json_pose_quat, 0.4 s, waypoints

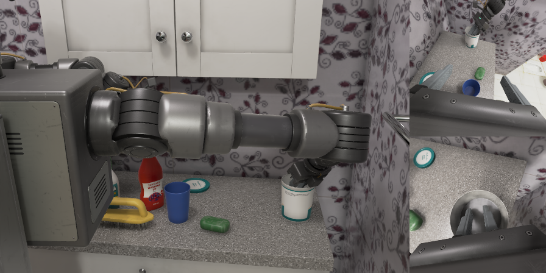R 513 -621 95, 52 26 -81, 45 -89 0, 24. L 480 -253 276, -7 -78 -62, -100 9 0, 110. Camera -600 -401 669, 94 5 -35, 4 -100 -1
{"right": {"position": [0.513, -0.621, 0.095], "rotation": [0.071, -0.926, -0.221, -0.298], "gripper": 0.024}, "left": {"position": [0.480, -0.253, 0.276], "rotation": [0.324, 0.608, -0.662, 0.296], "gripper": 0.110}}

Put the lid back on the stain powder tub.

{"right": {"position": [0.513, -0.622, 0.110]}}
